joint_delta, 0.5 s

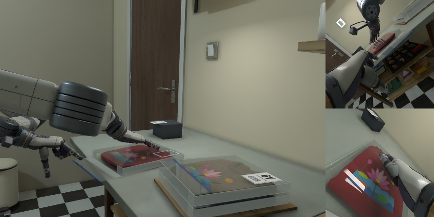R joints 76 33 -96 99 -148 55 -110, 615 -62 800, 15 4 -99, 95 27 16, 29, tips 55 104 74, 27 143 97, 4 153 102, -17 145 98, -40 123 85. L joints 48 25 -101 133 -20 -101 89, 383 -2 796, 42 -8 -90, -89 16 -43, 72, tips 15 12 123, 15 -106 124, 6 -44 74, -10 -40 66, -22 -39 60. Torso joints 618. Base. Camera 244 -919 1118, 49 86 -13, 87 -49 3

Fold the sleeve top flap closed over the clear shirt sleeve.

R501498498494513500494498t500500500i500500500m501495506r500500500l500499501 L461473410419336544548499t500500500i500500500m500500500r500500500l500500500 B500500500
